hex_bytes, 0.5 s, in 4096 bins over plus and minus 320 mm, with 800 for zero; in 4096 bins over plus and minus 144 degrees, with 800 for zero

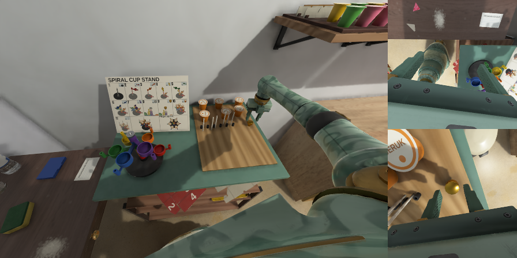R 334 511 537, 0 100 0, 99 0 -11, 45. L -472 230 72, 0 100 0, 11 0 99, 110. Base. Camera 577, 0 75 67, 100 0 0

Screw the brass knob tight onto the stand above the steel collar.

8007FD8A88007FC80F97A800800800800800800000800800800
